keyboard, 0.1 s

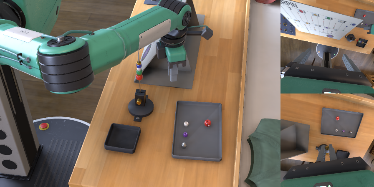R 63 892 992, 1 100 0, 18 0 -98, 13. L -29 682 1262, 0 100 0, -16 0 -99, 110. Camera 1901, -2 70 72, 100 3 0

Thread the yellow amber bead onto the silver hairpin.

R> a11 r22 w3 x4
